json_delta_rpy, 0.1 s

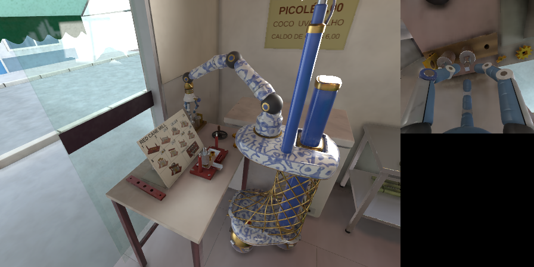R 616 -71 177, 0 -1 -100, 71 71 -1, 32, tips 0 -24 147, 21 12 146, -21 12 146. Base. Camera -50 1011 772, 41 -74 -53, -89 -46 -4

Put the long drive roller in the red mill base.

{"arm": {"position": {"x": 1.1, "y": 0.1, "z": -7.3}}}
